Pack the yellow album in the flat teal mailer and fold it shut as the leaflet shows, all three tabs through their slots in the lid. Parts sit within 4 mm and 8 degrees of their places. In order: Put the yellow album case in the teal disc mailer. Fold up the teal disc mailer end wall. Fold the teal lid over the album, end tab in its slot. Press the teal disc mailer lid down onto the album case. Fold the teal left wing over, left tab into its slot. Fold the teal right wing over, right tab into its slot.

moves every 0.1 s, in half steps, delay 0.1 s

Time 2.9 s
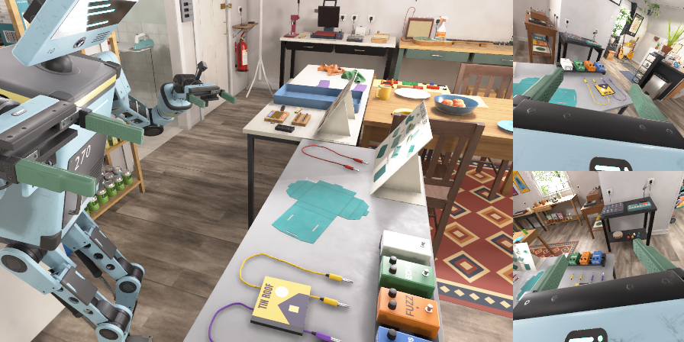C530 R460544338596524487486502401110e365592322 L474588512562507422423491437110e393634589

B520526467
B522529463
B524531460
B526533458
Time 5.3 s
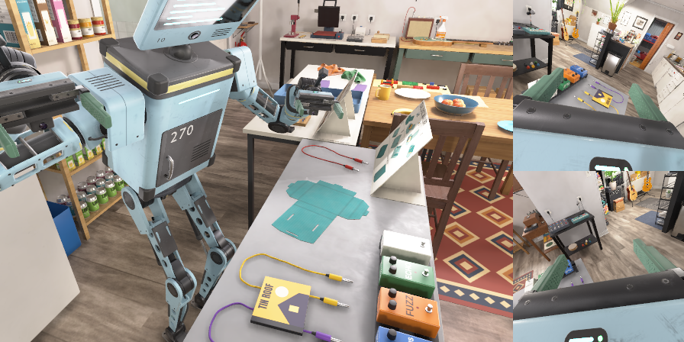C530 R437544354571524434431502427110e350592396 L549588488506507400401490494110e527634597

hold
hold
hold
hold
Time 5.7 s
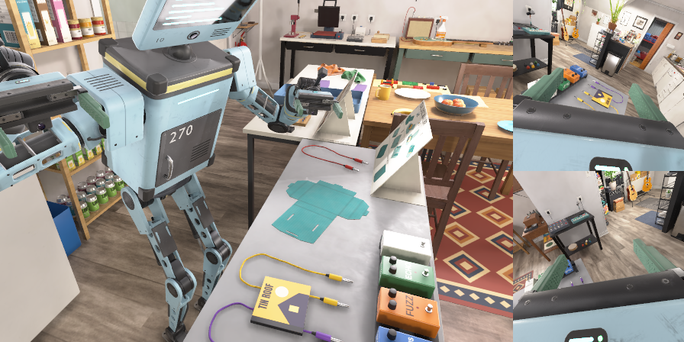C530 R437544354571524434431502427110e350592396 L548588488506507400401491494110e527634597

Le508474525
Le517450546
Le519440551
L500500500e517438546
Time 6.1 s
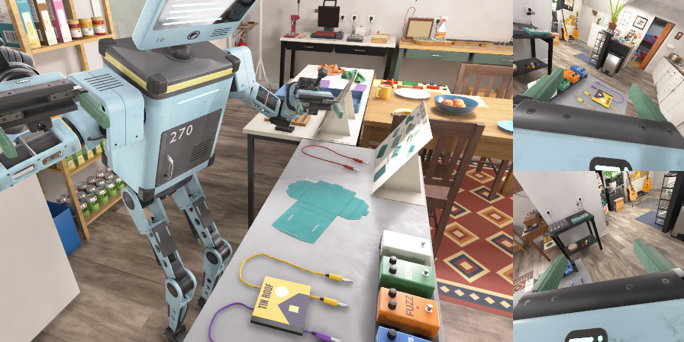C530 R437545354571524434431502427110e350592396 L548588488506507400401490494110e528629602

Le516436541
Le514434538
Le513436531
Le512436527
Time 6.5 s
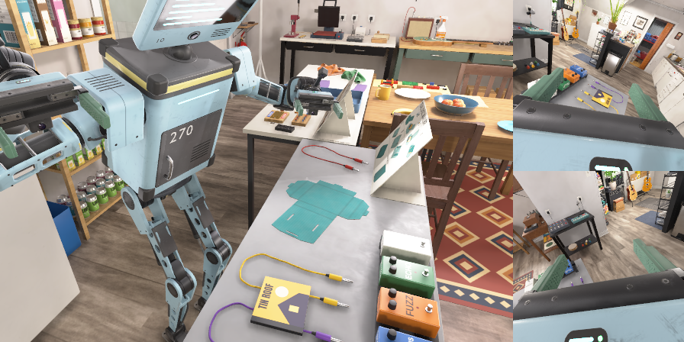C530 R437544354571524434431502427110e350592396 L548588488506507400401491494110e532615611

Le511438522
Le508442519
Le507448515
L502500499e506454511
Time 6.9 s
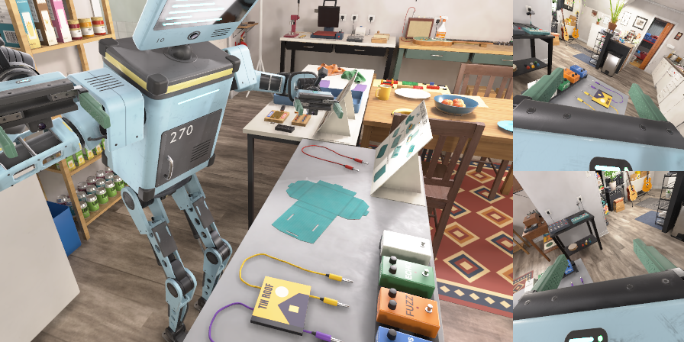C530 R437544354571524434431502427110e350592396 L548588488505507400401490494110e534602617

L502500499e505466506
Le503482503
Re509508495
hold
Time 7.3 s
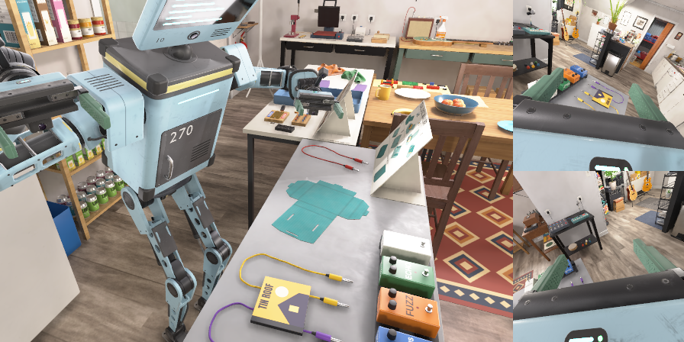C530 R437545354571524434431502427110e350592396 L548588487505507400401490494110e535595618

R503502500500500500494e511510494 L498498501498500501460
R508510501502498499500 L498494501493504501460
R513512503503498495500 L501490502487506503460
R515516503502498493500 L504488502484506503460e494522499
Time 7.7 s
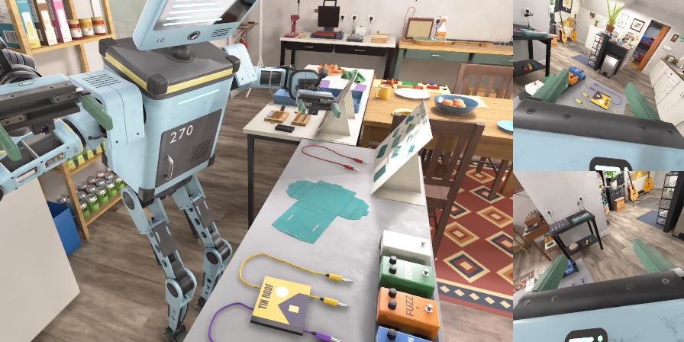C530 R438546354572523434432503427110e352594395 L548587488503504400401490496087e535594618

R515516503502498493500 L504488502484506503460e492544494
R515516503502498493500 L504488502485508504468e490560488
R518520503502498493500 L503484503481510505500e485582479
R528530505505496491500 L504476507470512507500e473620458
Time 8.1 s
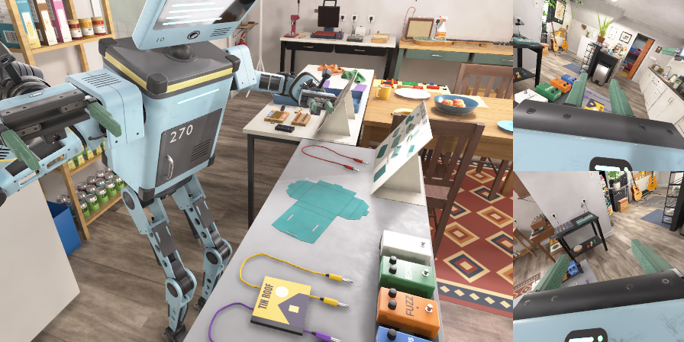C530 R442550355574520436433508426104e352598396 L549583488497490401401486504034e533607616

R538542508508494488500 L505468509459516510500e464638439
R545548510508494485500 L507462512452518514500e463628421
R554558512513494484500 L507454512442520517500e463616406
R561568514517494483500 L506448513433522519500e458610384
